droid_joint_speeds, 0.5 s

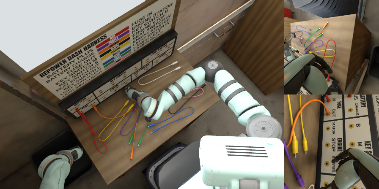R joints 79 31 -76 107 51 -108 82, 541 -19 68, 43 -43 -79, 81 57 13, 48, tips 13 -2 104, 12 81 105, 5 37 63. L joints 82 103 -72 120 123 -66 -68, 465 359 166, 57 30 -76, 22 84 50, 10, tips 15 -23 90, 15 -56 91, 5 -36 62. Torso joints 209. Base. Camera 242 160 1075, 25 -18 -95, -60 -80 0

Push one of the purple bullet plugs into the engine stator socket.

[-0.04, -0.03, -0.08, -0.07, -0.13, 0.09, 0.03, 0.38, -0.002, -0.002, -0.001, 0.000, 0.000, 0.000, 0.000, 0.000, 0.000, 0.00, 0.00, 0.00, 0.00, 0.00, 0.00, 0.00, 0.87, 0.000, 0.000, 0.000, 0.000, 0.000, 0.000, 0.000, 0.000, 0.000, 0.000, 0.000, 0.000, 0.000]
